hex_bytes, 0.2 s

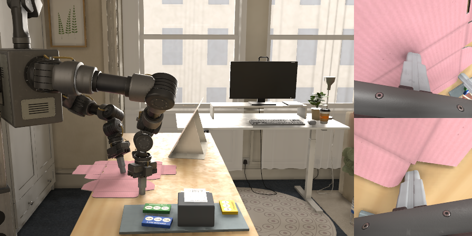R -138 591 1387, -3 100 -2, 76 4 65, 0. L -247 584 1613, 26 87 -43, 72 -47 -51, 0. Base. Camera 603, 0 20 98, 100 0 0

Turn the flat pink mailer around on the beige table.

89A68F81386B816841FFF800800800800800800FD6800800800
